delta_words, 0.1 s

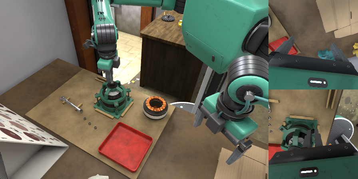R -94 529 611, 0 100 0, 24 0 97, 9. L 216 432 263, 0 100 0, 46 0 -89, 110. Base. Camera 1446, 1 69 72, 100 -2 0

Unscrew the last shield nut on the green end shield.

R near 1 ccw 28 close 3 L near 1 tipaway 0 B500500500
